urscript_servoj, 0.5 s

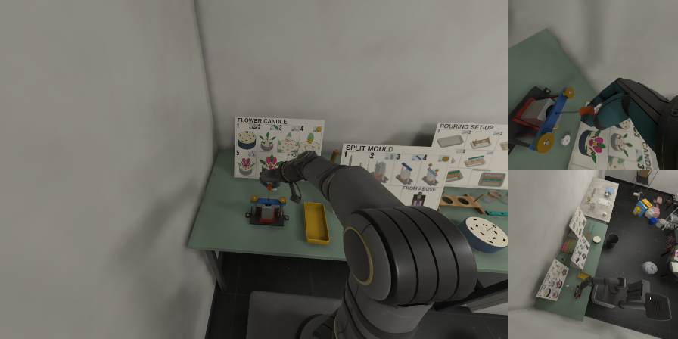R joints -36 7 -29 116 58 38 -115, 477 151 200, 34 -5 -94, 25 97 4, 5, tips 13 26 104, 13 48 106, 5 38 52. Torso joints 589. Base. Camera 21 166 715, 72 6 -69, 9 -100 0
servoj([-0.6336, 0.1256, -0.4985, 2.0289, 1.0185, 0.6610, -2.0013])
rq_move(240)
set_thumb([0.013, 0.026, 0.104])
set_index([0.013, 0.048, 0.106])
set_middle([0.005, 0.038, 0.052])
set_torso([0.589])
set_base([0.000, 0.000, 0.0000])

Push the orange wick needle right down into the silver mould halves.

servoj([-0.5649, 0.2571, -0.4410, 2.0861, 1.2933, 0.6243, -2.2892])
rq_move(255)
set_thumb([0.014, 0.039, 0.100])
set_index([0.015, 0.035, 0.100])
set_base([0.000, 0.000, -0.0001])
